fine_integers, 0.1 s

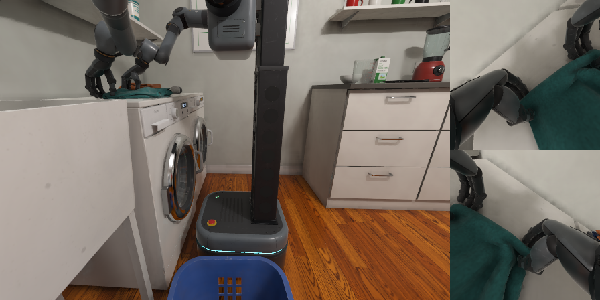R 538 -46 870, -6 11 -99, 100 -6 -6, 20, tips 17 31 121, 25 66 123, 6 70 123, -14 68 121. L 556 117 871, -7 -10 -99, -98 17 5, 31, tips 17 -23 123, 26 -70 124, 6 -71 124, -15 -70 121. Base. Camera 13 885 884, 8 -95 -31, -100 -7 -2
53765,-4564,87042,-22085,-20631,-504,2015,1748,3143,12114,2531,6626,12296,560,6989,12346,-1450,6841,12097,55650,11683,87080,19555,-23100,445,3099,1736,-2322,12324,2563,-7003,12445,560,-7139,12438,-1462,-6971,12078,0,0,0

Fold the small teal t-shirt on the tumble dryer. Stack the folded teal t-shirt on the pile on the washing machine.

53935,-4620,86808,-22159,-20711,-586,0,1948,5043,11514,2431,5526,12096,560,6318,12185,-1450,6541,12097,55808,11642,86962,19604,-23165,482,115,1936,-4822,11624,2463,-5603,12145,560,-6439,12238,-1462,-6571,12078,3,0,0
